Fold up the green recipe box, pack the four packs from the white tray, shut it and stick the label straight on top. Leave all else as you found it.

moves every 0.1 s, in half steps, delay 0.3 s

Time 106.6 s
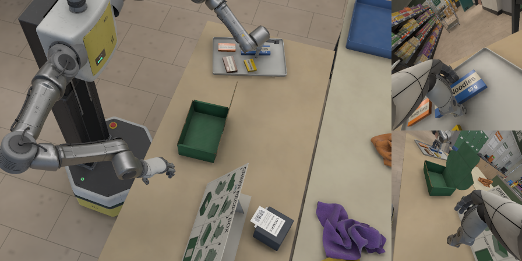C557 R471881451500600502587499550069t512508634i525594635m507594635r489595631e373790422 L587924657500600500499500400072t511493634i525405636m506405635r489405631e512832661

Lt502489500i500510500m500510500r500505500
Li500505500m500505500r500505500
Lt501497500i500504500m500504500r500503500
Lt500494499i500504499m500502499r500506500
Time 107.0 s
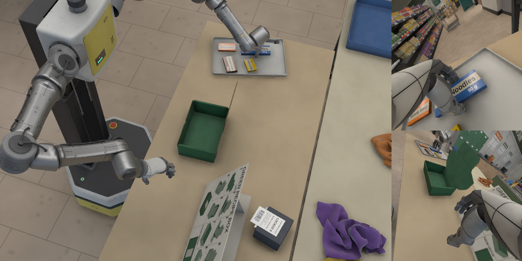C557 R471881451500600502587499550069t512508634i525594635m507594635r489595631e373790422 L587924657500600500499500400057t512487634i525414636m506414635r489414631e512832661

Lt501478496i499513498m500506499
Lt503463491i499520496m500510498r500505499
Lt503464491i499518496
Lt503467493i499519497m500511498
Lt502472494i499516497m500509498r500504500
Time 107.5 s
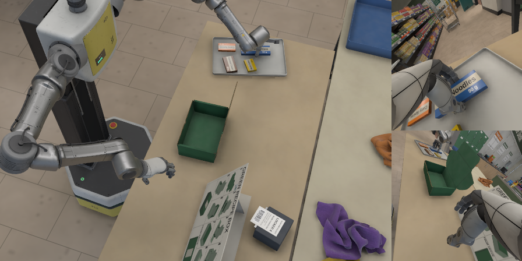C557 R471881451500600502587499550069t512508634i525594635m507594635r489595631e373790422 L587924657500600500499500400051t513484634i525417635m506417635r489417631e512832661

Lt501477496i499513498m500508499r500503500
Lt501482498i499510499m500506499r500502500
Lt501486498i499508499m500505499
Lt500489499i499506499m500504499
L494488498t500491499i499505499m500503499r500501500
L488462491500504500500t500490499
L476436473500512500500t501485498i500507499m500504499r500502500
L455426450500522500500t501482498i500509499m500505499e496442543
L440428429499532502500t501481497
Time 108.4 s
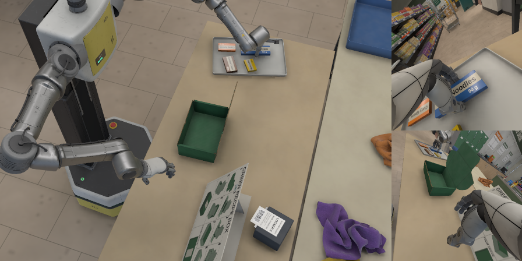C557 R471881451500600502587499550069t512508634i525594635m507594635r489595631e373790422 L586923657500600500499500400052t513485634i525417635m507417635r489417631e512830663

L429436417499542502500t501481498i499510499m499506499r500503499
L424450408497554501500t501482498
L420466402499566502500t501483498i499509499e491474522
L418480402499574502500t501484498m500505499r500502500e495482513
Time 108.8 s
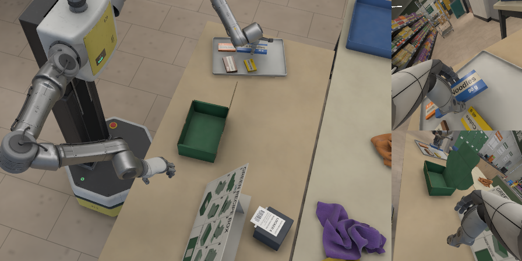C557 R471881451500600502587499550069t512508634i525594635m507594635r489595631e373790422 L577909645501600501480501402051t513485634i525417635m507417635r489417632e510819673

L417484399499578504500t501485498i499508499e496488509
L414484400499580504500t501486498i499507499m500504499e498492506
L415484398499580502500t501486498e499498504
L415484398497580501500t501487498i500507499e502502494
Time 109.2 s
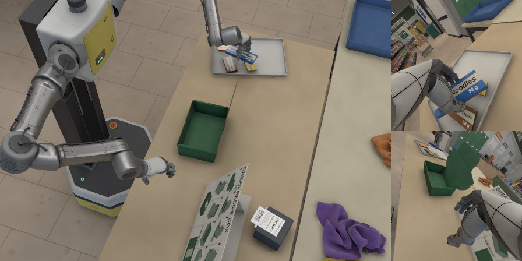C557 R471881451500600502587499550069t512508634i525594635m507594635r489595631e373790422 L561903625501600501437501422051t513485634i525418636m506417635r489417631e508815678

L415486398497578501500t501485498e507502488
L423488395497570501500t501484498i500508499e515508472
L434490388499556502500t501484498m500505499e527516448
L447492383499540502500t501484498e535522428
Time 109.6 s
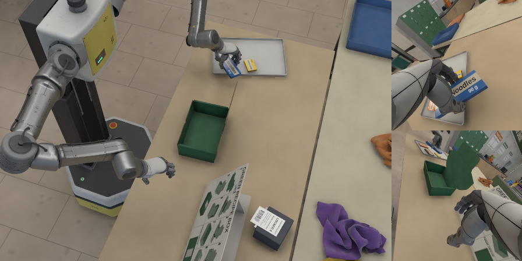C557 R471881451500600502587499550069t512508634i525594635m507594635r489595631e373790422 L544899604501600501405501469052t513485634i525418636m506417635r489417631e508814677

L455496377497530501500t501485498e536530409
L460498377497522501500t501485498e536526398
L461498375500520500500t501485498e532524390
L461498375500520500500t501485498e524524383
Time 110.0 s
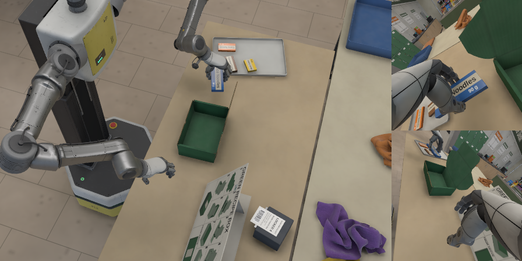C557 R471881451500600502587499550069t512508634i525594635m507594635r489595631e373790422 L531898581500600501400500505052t513485634i525418636m506417635r489417631e515819663

L460498377498518499500t501485498e516522386
L463502380498516499500t501485498e508522385
L464510383498510499500t501485498e500524384
L468522400497506501500t501485498e491530398
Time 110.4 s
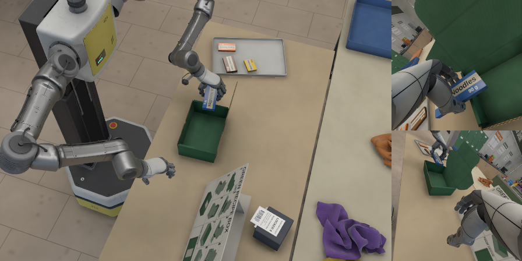C557 R471881451500600502587499550069t512508634i525594635m507594635r489595631e373790422 L523898554500600501402500520052t513485634i525418636m506417635r489417631e520824639

L475536426t501485498e485536423
L486552458t501485499e484540453
L494564487498500499500t501485499e483544476
L497570501t501485498e483546493
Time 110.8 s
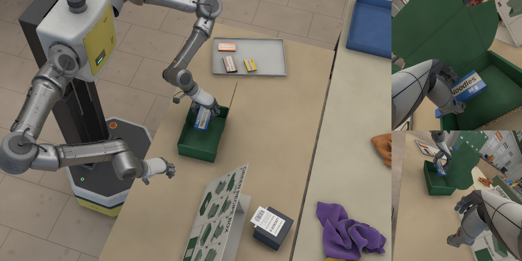C557 R471881450500600502587499550069t512508634i525594635m507594635r489595631e373790422 L516902531500600501404500526052t513485634i525418636m506417635r489417631e519830618

L500568506t501485498i499507499m500504499e483544495
L499558504t501486498e484538496
L499546504t500486498e486530497
L499528504t500486498e493518497
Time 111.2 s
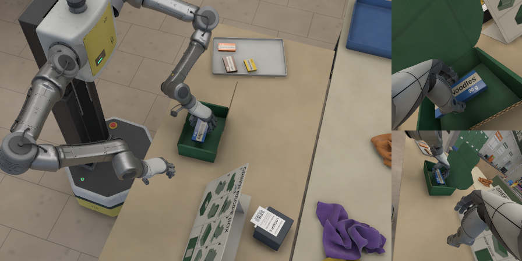C557 R471881451500600502587499550069t512508634i525594635m507594635r489595631e373790422 L515916527500600501404500526052t513485634i525418636m506417635r489417631e516839614

L499512504t501485498
Lt501485498
Lt501484498
Lt501484498i499508499m500505499
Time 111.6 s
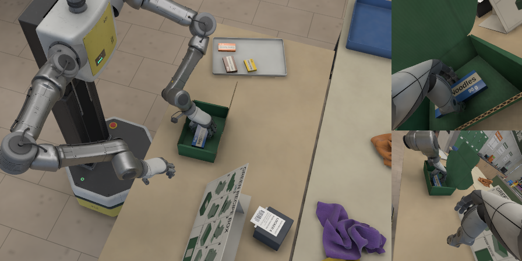C557 R471881451500600502587499550069t512508634i525594635m507594635r489595631e373790422 L515924527500600500404500526052t513485634i525418636m506417635r489417631e514843614

Lt500485498
Lt500488499i500506499m500504499
Lt500496500i500502500m500501500r500501500
Lt500501500i500499500m500499500r500499500
hold
Li500499500m500499500r500499500
Lt500501500i500499500m500499500r500498500
Lt500503500i500497500m500497500r500496500
Lt499506500i500491500m500493500r500492500
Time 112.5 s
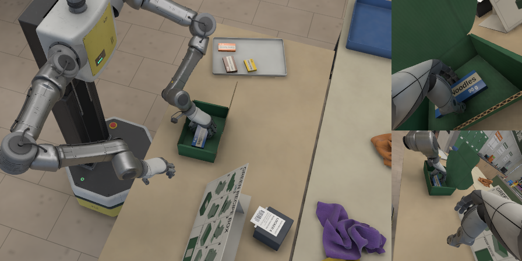C557 R471881451500600502587499550069t512508634i525594635m507594635r489595631e373790422 L515924527500600500404500526055t512487634i525416636m506416635r489416631e514843614

Lt499506500i500488500m500491500r500491500
Lt500503500i500488499m500492500
Li500495500m500495500
Lt500499500i500501500m500496500
Li500504500
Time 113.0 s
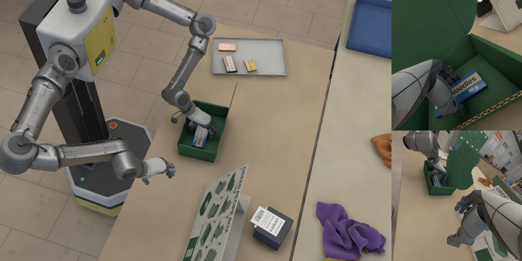C557 R471881451500600502587499550069t512508634i525594635m507594635r489595631e373790422 L515924527500600500404500526071t511493634i525404635m507408635r489407631e514843614

hold
hold
Lm500500501
Lm500501500
hold
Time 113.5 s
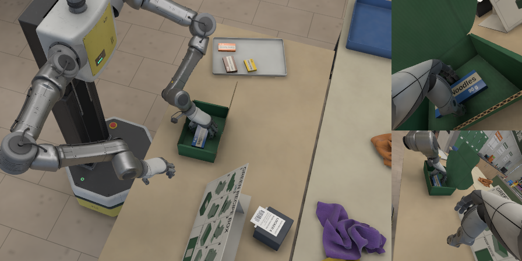C557 R471881451500600502587499550069t512508634i525594635m507594635r489595631e373790422 L515924527500600500404500526070t512492634i525406635m506405635r489406631e514843614

hold
L499498504m500501500
L498498506
Lm500501500
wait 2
L499468502t500501500i500499500m500499500r500498500
L499438504
L500412506r500499500e521448506
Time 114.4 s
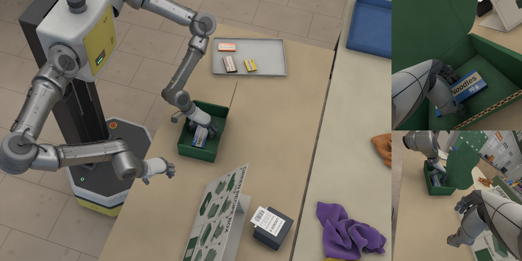C557 R471881451500600502587499550069t512508634i525594635m507594635r489595631e373790422 L515924527500600500404500526070t512492634i525406635m506406635r489406631e514843615

L503406514e523438511
L510412534e522440532
L517432562e518450559
L525454589e513458587
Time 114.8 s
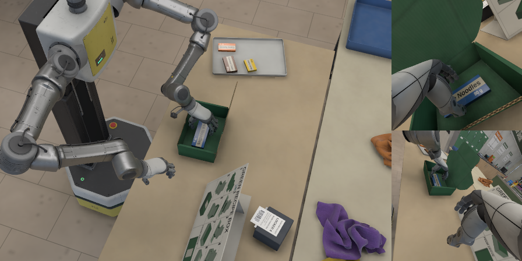C557 R471881451500600502587499550069t512508634i525594635m507594635r489595631e373790422 L515911528500600500404500526071t511493634i525405635m506405635r489404631e518834617

L531474609e505466607
L531490617e495472616
L533496620e486474619
L533498620e478472618
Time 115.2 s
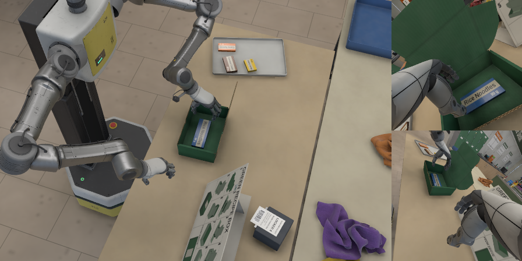C557 R471881451500600502587499550069t512508634i525594635m507594635r489595631e373790422 L519899542500600500404500526071t511493634i525405635m506405635r489404631e521825635

L533500620e470468615
L533500620e463464612
L534500621500498500500e456462607
L537502620500492500500e452466595
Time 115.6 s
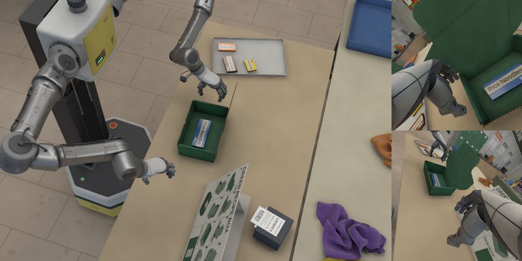C557 R471881451500600502587499550069t512508634i525594635m507594635r489595631e373790422 L526898566500600500404500527071t511493634i525405635m506405635r489404631e516818660

L540506619500486500500e452468584
L543512616500478500500
L546518613500470500500
L550518610500464500500
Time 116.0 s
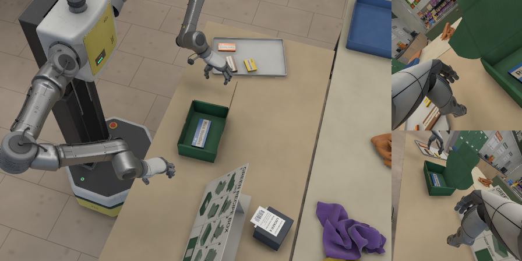C557 R471881451500600502587499550069t512508634i525594635m507594635r489595631e373790422 L534898591500600500403500523071t511493634i525405635m506405635r489404631e506811681

L551522610500462500500e472490532
L551522612502462501500e477488525
L545518604503464499500e481488521
L528512567501476498500
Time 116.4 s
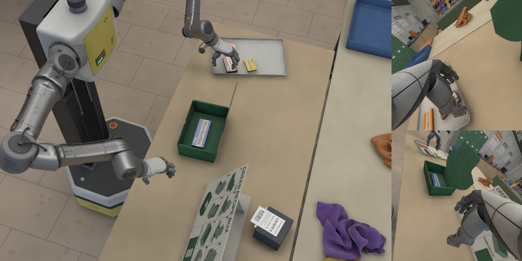C557 R471881451500600502587499550069t512508634i525594635m507594635r489595631e373790422 L544902614500600499400500501071t511493634i525405635m506405635r489404631e498808692

hold
L499498502
hold
L498498499
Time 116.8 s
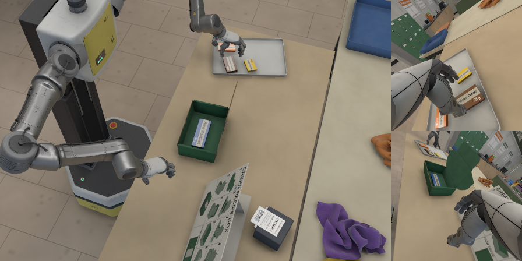C557 R471881451500600502587499550069t512508634i525594635m507594635r489595631e373790422 L552906632500600499402500481071t511493634i525405635m506405635r489404631e495807695

hold
L498498499
hold
L499498497
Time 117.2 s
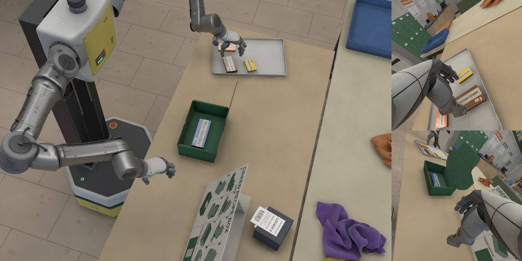C557 R471881451500600502587499550069t512508634i525594635m507594635r489595631e373790422 L552906632500600500402500481071t511493634i525405635m506405635r489404631e495807695

L498498499
hold
L497498501
L497516501
L497552503
L497572503
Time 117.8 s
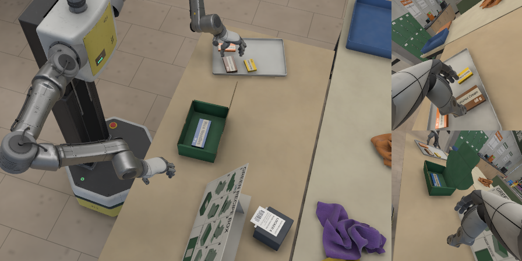C557 R471881451500600502587499550069t512508634i525594635m507594635r489595631e373790422 L552906631500600500402500481071t511493634i525405635m506405635r489404631e495807695

L497570503
L497556503e508538484
L497542503e508526486
L498524499
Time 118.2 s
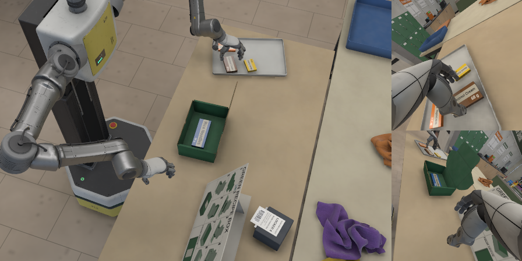C557 R471881451500600502587499550069t512508634i525594635m507594635r489595631e373790422 L552916632500600500402500481071t511493634i525405635m506405635r489404631e496815692

L497510501
hold
hold
hold
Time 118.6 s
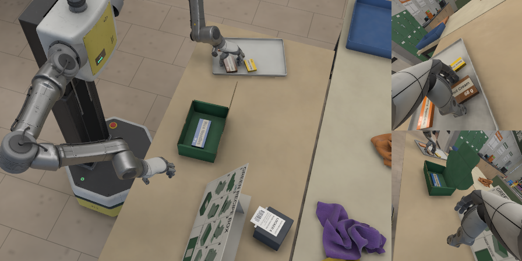C557 R471881451500600502587499550069t512508634i525594635m507594635r489595631e373790422 L552924632500600500402500481071t511493634i525405635m506405635r489404631e497819691

hold
Lt500497500i500504500m500503500r500503500
Lt501494500i500508500m500507500r500507500
Lt502491500i500511500m500510500r500510500
Lt502490500i500505500m500510500r500505500
Lt501496500i500504500m500505500r500505500
Lt501497500m500503500r500504500
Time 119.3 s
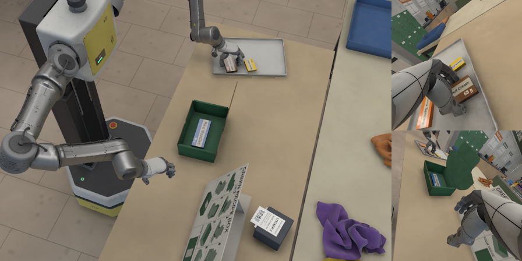C557 R471881451500600502587499550069t512508634i525594635m507594635r489595631e373790422 L552924632500600500402500481060t512488634i525413635m506411635r489411631e497819691

Lt500494500i500504500m500501500r500506500
Lt501479497i499511499m500505499r500505500
Lt503466492i499518497m500509498r500505499
Lt502470493i499515497m500508498
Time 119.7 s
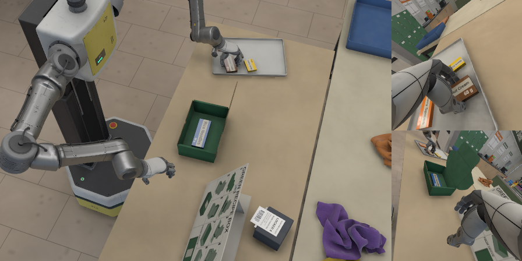C557 R471881451500600502587499550069t512508634i525594635m507594635r489595631e373790422 L552924632500600500402500481053t513485634i525416635m506416635r489417632e497819691

Lt502474494i499516497m500509498
Lt501479496i499513498m500508499r500504499
Lt501484498i499510499m500506500r500502500
Lt500487498i499508499m500504499
Lt500490499i500506500
Lt500492499i500504499m500502499r500501500
L496484499t500493500m500502500
L495458492t500493499
L488430476500504500500t500489499i499505500m500503500r500502500
L479414455500508500500t501486498i499506499m500504499
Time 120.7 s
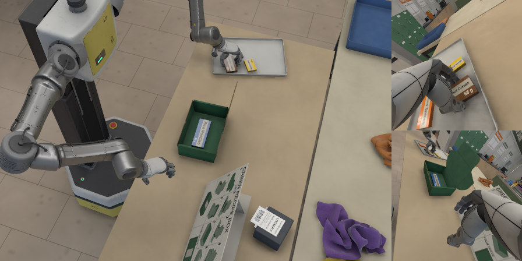C557 R471881451500600502587499550069t512508634i525594635m507594635r489595631e373790422 L552924632500600500402500481051t513484634i525417635m507417635r489417632e497818691

L469416432500516500500t501485498i499507499e515460489
L459432413502524501500t501486498
L453450400502530501500t500487498r500503499
L450464390499534502500t500488498
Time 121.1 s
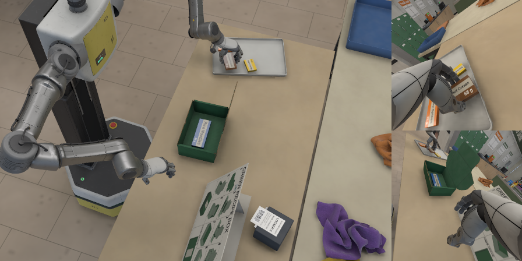C557 R471881451500600502587499550069t512508634i525594635m507594635r489595631e373790422 L549910625501600500401501485051t513484634i525417635m507417635r489417632e498811692

L449472388499534502500t500488499e540508447
L450478386500532500500t500488499r500502500e545514434
L453484383500524500500t500487499e548524420
L458492381499514502500t500486498e550532406
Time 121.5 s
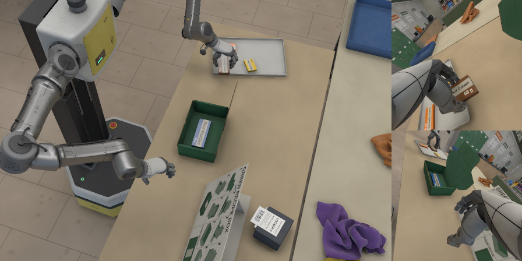C557 R471881451500600502587499550069t512508634i525594635m507594635r489595631e373790422 L539900604500600500400500507051t513484634i524417635m507417635r489417631e504811683

L461496380497508501500t500487499e548532394
L464498378498506499500t500488499i500506500e542534386
L463498380500504500500t500488499e535534378
L461498380500504500500t500488499e527530375
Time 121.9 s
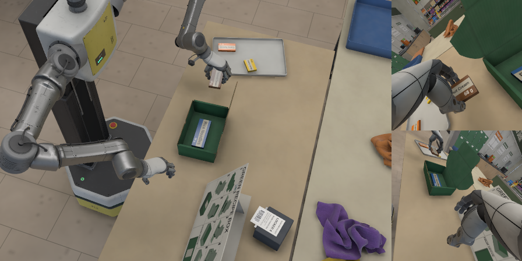C557 R471881451500600502587499550069t512508634i525594635m507594635r489595631e373790422 L530898579500600500402500521051t513484634i524417635m507417635r489417632e514817665

L463498380498504499500t500489498i500505499e518524376
L463504380498504499500t500490499m500503500e508526374
L466512388t500491499i500504499r500501500e498532383
L469522402500502500500t500490499e491534398
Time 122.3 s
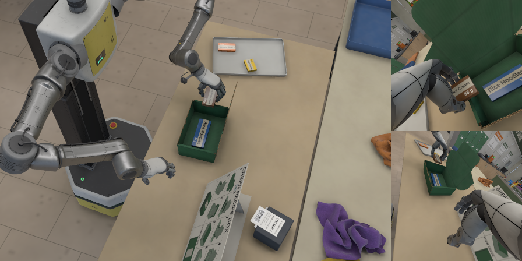C557 R471881451500600502587499550069t512508634i525594635m507594635r489595631e373790422 L523898553500600500403500524051t513484634i525417636m507417635r489417632e520823639

L477538431t500489499i500505500e485538423
L487554463t500489499e484540457
L494564489t500489499r500502499e484542481
L499564502t500490499i499505499e485540494
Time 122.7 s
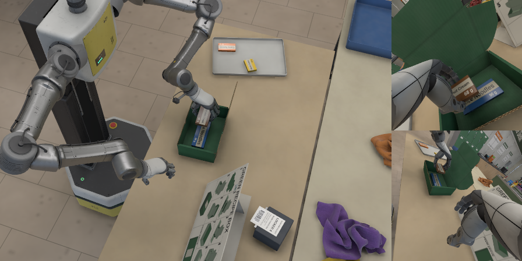C557 R471881450500600502587499550069t512508634i525594635m507594635r489595631e373790422 L516902530499600501403499526051t513484634i525417635m507417636r489417632e519830617

L500556506t500491499e487534499
L499544504t500492499i499504499r500501500e490528498
L499528504t500492499
Lt500490499
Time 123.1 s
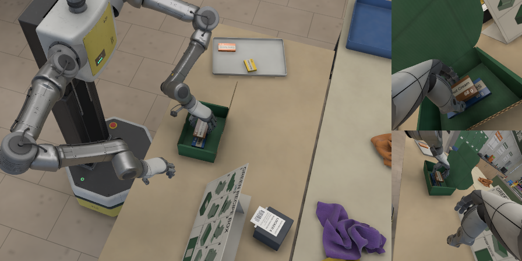C557 R471881451500600502587499550069t512508634i525594635m507594635r489595631e373790422 L515915527499600501403499526051t513484634i525417636m507417636r489417631e516838614

L499500504498500499500t500489499i500505500
Lt500488499i500506500
Lt500488499
Lt500494499i500503499m500502499r500501500
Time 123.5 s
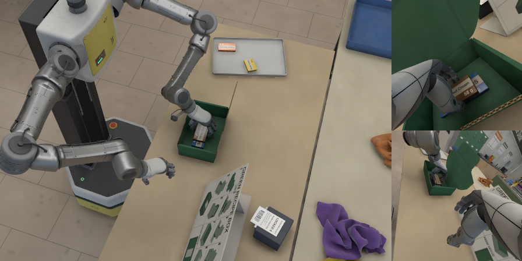C557 R471881450500600502587499550069t512508634i525594635m507594635r489595631e373790422 L515920527500600501404500526051t513484634i525417635m507417636r489417631e515840614

Lt500501500i500500499m500501500r500501500
Li500499500m500499500r500499500
Lt500501500
Li500498500m500498500r500498500
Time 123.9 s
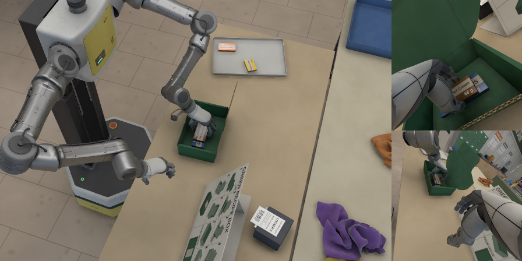C557 R471881451500600502587499550069t512508634i525594635m507594635r489595631e373790422 L515920527500600500404500526052t513485634i525417635m507417635r489417631e515840615

Lt500501500r500498500
Lt499504500i500495500m500495500r500494500
Lt499507500i500492500m500491500r500491500
L499498502i500492500r500492500
Lt500503500
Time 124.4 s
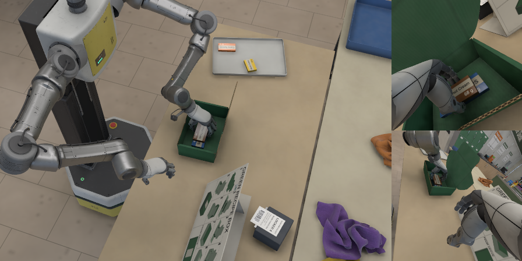C557 R471881451500600502587499550069t512508634i525594635m507594635r489595631e373790422 L515920527500600500404500526056t512487634i525415635m507415636r489414631e515840615

hold
hold
hold
hold
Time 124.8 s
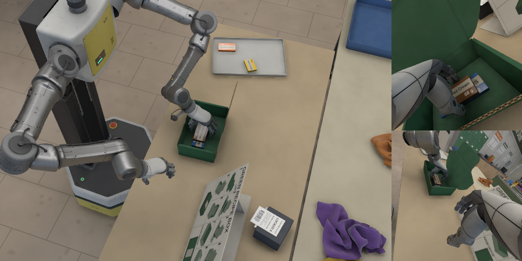C557 R471881451500600502587499550069t512508634i525594635m507594635r489595631e373790422 L515920527500600500404500526071t511493634i525406635m507406636r489406631e515840615

hold
hold
L499498504
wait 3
L500466504t500498500i500501500m500501500r500501500
L500434506t500493500i499504500m500502500e515462506
L504412517t500499500i500501500m500501500e521444512
L507412531e521442528
L517428562t500502500e519448561
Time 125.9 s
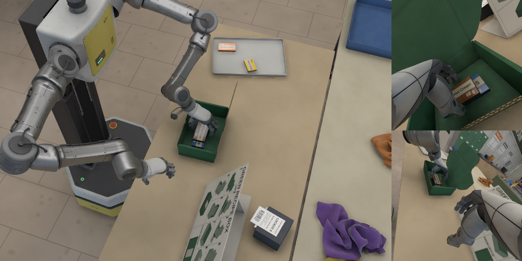C557 R471881451500600502587499550069t512508634i525594635m507594635r489595631e373790422 L515914528500600500403500526068t512491634i525407635m507407636r489406631e517837616

L526452594e514456596
L533476618e504464615
L536490628e494468624
L535496630e484468629
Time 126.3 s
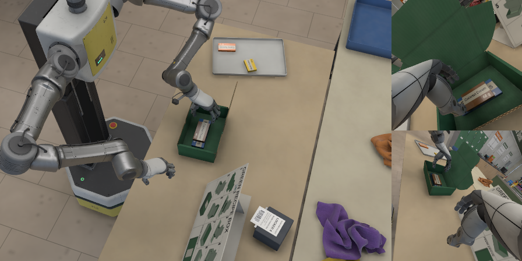C557 R471881450500600502587499550069t512508634i525594635m507594635r489595631e373790422 L519899539500600499404500526067t512491634i525407635m507407636r489406631e520826629

L533498629e474468627
L535498630e463466627
L537500630502498501500e456464618
L534502627500490500500e452466606
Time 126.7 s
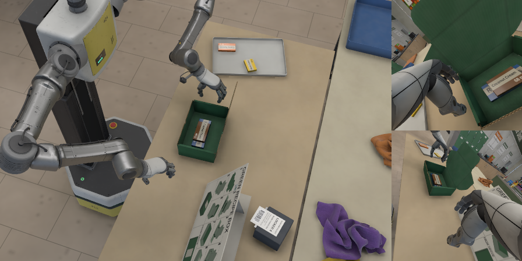C557 R471881451500600502587499550069t512508634i525594635m507594635r489595631e373790422 L526898565500600500404500527067t512491634i525407635m507407636r489406631e517819656

L533502625500480500500e453468587
L529504619500460500500e459482566
L527508613500440500500e471494542
L526510609500426500500e482498525
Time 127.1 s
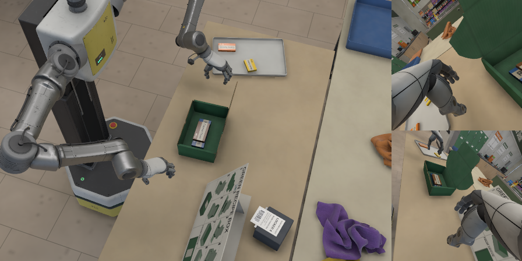C557 R471881451500600502587499550069t512508634i525594635m507594635r489595631e373790422 L534898592500600500402500520067t512491634i525407635m507407636r489406631e507812679

L525512606502420501500
L525510606502418501500
L524512608503418499500
L524510608503418499500e493500508
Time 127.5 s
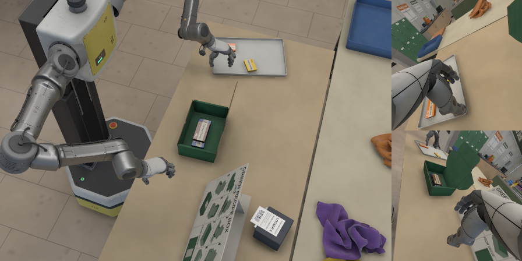C557 R471881451500600502587499550069t512508634i525594635m507594635r489595631e373790422 L539900615500600499404499471067t512491634i525407635m507407636r489406631e502810687

L522512608503418499500e496496505
L525510606502418501500e499492502
L523512606502418501500
L525508606502418501500
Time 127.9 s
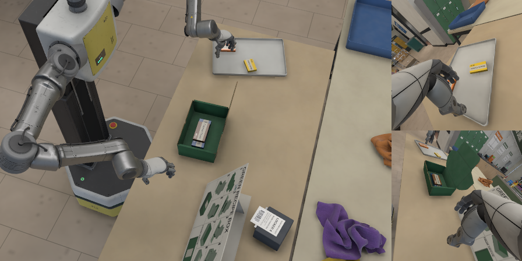C557 R471881451500600502587499550069t512508634i525594635m507594635r489595631e373789422 L544903638500600499436499423067t512491634i525407635m507407636r489406631e499810691

L522508599502424501500
L514506563503450499500
L504502523
hold
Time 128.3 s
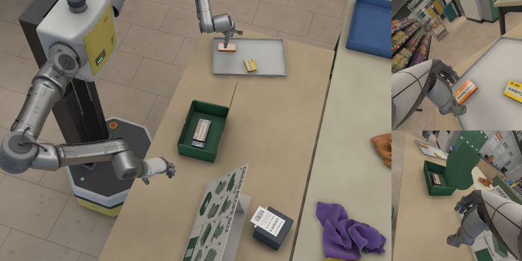C557 R471881451500600502587499550069t512508634i525594635m507594635r489595631e373790422 L549905659500600499489499401067t512491634i525407635m507407636r489406631e497809692

hold
hold
hold
L498498499
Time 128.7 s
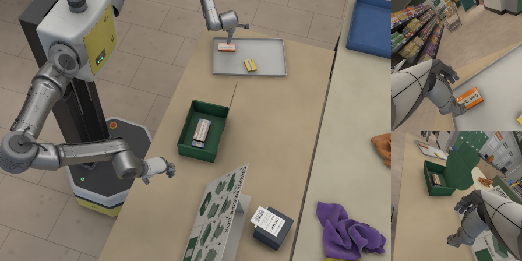C557 R471881451500600502587499550069t512508634i525594635m507594635r489595631e373790422 L550906662500600500497500400067t512491634i525407635m507407636r489406631e497810692

hold
hold
L498500499
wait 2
L497534503500498500500t500497500i500504500m500503500r500503500
L494568504t500496500i500503500m500502500r500504500
